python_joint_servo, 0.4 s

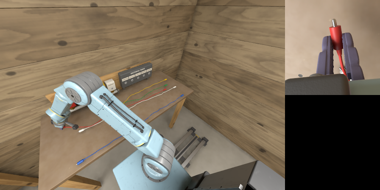R joints -26 45 13 92 -5 23 -29, 572 383 70, 25 36 -90, 82 -57 0, 13. Torso joints 493. Base. Camera 6 135 665, 58 -43 -69, -60 -80 0
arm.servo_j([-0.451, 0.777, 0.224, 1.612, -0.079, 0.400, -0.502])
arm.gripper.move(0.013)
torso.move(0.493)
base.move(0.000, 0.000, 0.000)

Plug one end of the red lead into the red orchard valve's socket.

arm.servo_j([-0.690, 0.745, -0.143, 1.594, 0.054, 0.420, -0.146])
arm.gripper.move(0.000)
